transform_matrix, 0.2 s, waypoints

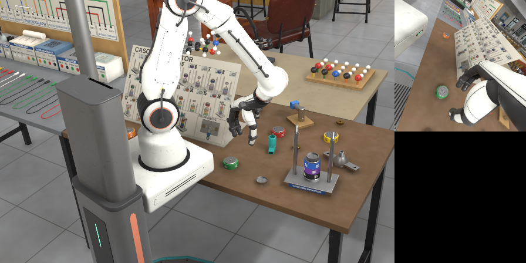R 387 -65 146, -1 -1 -100, 24 97 -1, 62, tips 22 25 177, 34 108 178, 9 108 178, -14 57 94, -30 55 84. Base. Camera -750 -1041 1083, 58 63 -52, 70 -71 -7
matrix: -0.972 0.236 -0.015 0.387 0.236 0.972 -0.007 -0.065 0.013 -0.010 -1.000 0.146; gripper: 0.062; thumb: 0.022 0.025 0.177; index: 0.034 0.108 0.178; middle: 0.009 0.108 0.178; ring: -0.014 0.057 0.094; little: -0.030 0.055 0.084
base: 0.000 0.000 0.000

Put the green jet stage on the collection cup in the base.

matrix: -0.981 0.193 -0.009 0.371 0.193 0.981 -0.001 -0.030 0.009 -0.003 -1.000 0.109; ring: -0.014 0.057 0.093
